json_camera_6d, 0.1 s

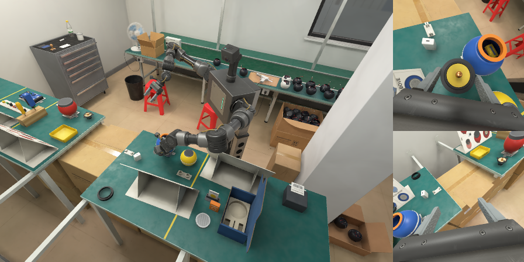R -365 -255 1498, -65 75 8, -59 -57 56, 89. L -233 124 1291, -35 25 90, 85 -32 42, 79. Base. Camera 1140, 5 -73 -68
{"right": {"position": [-0.365, -0.255, 1.498], "rotation": [-0.474, -0.318, -0.821, -0.593, -0.574, 0.564], "gripper": 0.089}, "left": {"position": [-0.233, 0.124, 1.291], "rotation": [-0.389, -0.916, 0.100, 0.852, -0.317, 0.417], "gripper": 0.079}, "base": [0.000, 0.000, 0.000]}

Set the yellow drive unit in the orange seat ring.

{"right": {"position": [-0.365, -0.255, 1.498], "rotation": [-0.473, -0.319, -0.821, -0.593, -0.575, 0.564], "gripper": 0.089}, "left": {"position": [-0.213, 0.090, 1.274], "rotation": [-0.510, -0.860, 0.031, 0.743, -0.422, 0.519], "gripper": 0.070}, "base": [0.000, 0.000, 0.000]}
